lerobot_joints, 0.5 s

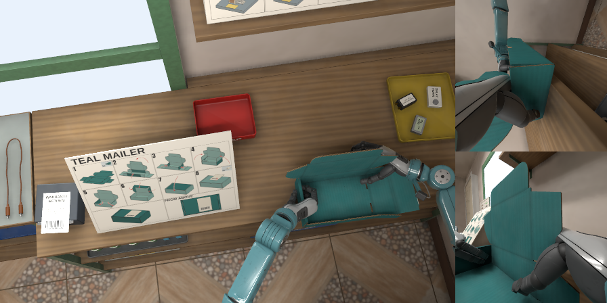R joints 47 12 -14 63 92 -55 -30, 642 -68 856, -2 84 -54, 84 31 45, 75, tips 15 2 124, 21 92 125, 4 92 125. L joints 41 30 -35 101 55 -50 -71, 602 115 826, 72 -5 -70, 1 100 -6, 3, tips 15 -39 123, 20 -57 124, 3 -58 124. Torso joints 229. Base. Camera 322 363 2196, 30 -4 -95, -16 -99 0
{"right_j1.pos": 47.2, "right_j2.pos": 11.5, "right_j3.pos": -13.8, "right_j4.pos": 62.5, "right_j5.pos": 91.8, "right_j6.pos": -55.4, "right_j7.pos": -30.0, "right_grip.pos": 78, "right_thumb_x.pos": 14.7, "right_thumb_y.pos": 1.6, "right_thumb_z.pos": 124.4, "right_index_x.pos": 20.7, "right_index_y.pos": 92.3, "right_index_z.pos": 125.1, "right_middle_x.pos": 4.0, "right_middle_y.pos": 91.6, "right_middle_z.pos": 125.4, "left_j1.pos": 41.4, "left_j2.pos": 30.3, "left_j3.pos": -35.0, "left_j4.pos": 100.6, "left_j5.pos": 55.0, "left_j6.pos": -49.6, "left_j7.pos": -71.0, "left_grip.pos": 4, "left_thumb_x.pos": 14.9, "left_thumb_y.pos": -39.4, "left_thumb_z.pos": 123.1, "left_index_x.pos": 19.6, "left_index_y.pos": -57.2, "left_index_z.pos": 124.3, "left_middle_x.pos": 3.5, "left_middle_y.pos": -58.5, "left_middle_z.pos": 124.5, "t1.pos": 228.7, "forward.pos": 0.0, "left.pos": 0.0, "turn_left.pos": 0.0}

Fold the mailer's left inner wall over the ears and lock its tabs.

{"right_j1.pos": 48.0, "right_j2.pos": 11.4, "right_j3.pos": -13.9, "right_j4.pos": 61.3, "right_j5.pos": 92.3, "right_j6.pos": -56.4, "right_j7.pos": -30.9, "right_grip.pos": 78, "right_thumb_x.pos": 14.4, "right_thumb_y.pos": 1.0, "right_thumb_z.pos": 124.2, "right_index_x.pos": 21.1, "right_index_y.pos": 92.5, "right_index_z.pos": 124.8, "right_middle_x.pos": 4.0, "right_middle_y.pos": 91.8, "right_middle_z.pos": 125.4, "left_j1.pos": 40.5, "left_j2.pos": 29.7, "left_j3.pos": -34.4, "left_j4.pos": 102.8, "left_j5.pos": 50.1, "left_j6.pos": -51.2, "left_j7.pos": -65.6, "left_grip.pos": 5, "left_thumb_x.pos": 15.3, "left_thumb_y.pos": -37.8, "left_thumb_z.pos": 123.4, "left_index_x.pos": 20.6, "left_index_y.pos": -58.5, "left_index_z.pos": 124.6, "left_middle_x.pos": 3.0, "left_middle_y.pos": -59.9, "left_middle_z.pos": 124.8, "t1.pos": 228.7, "forward.pos": 0.0, "left.pos": -0.1, "turn_left.pos": 0.0}
